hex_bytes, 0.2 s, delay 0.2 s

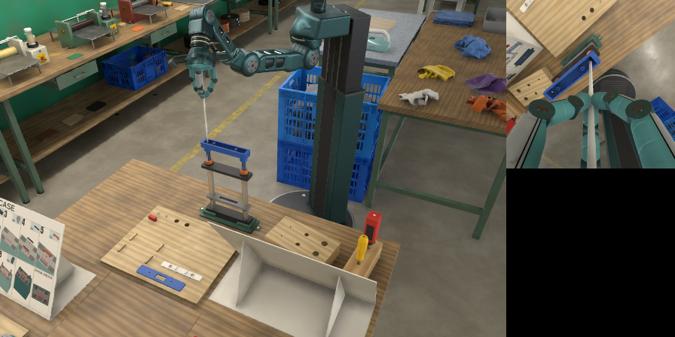R -179 619 1297, 0 100 0, 12 0 99, 1, tips 0 -8 152, 8 5 152, -8 4 153. Base. Camera 1166, -1 59 81, 100 2 0

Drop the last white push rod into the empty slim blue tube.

804805834800800800FFF800800800800800800800800800800800800
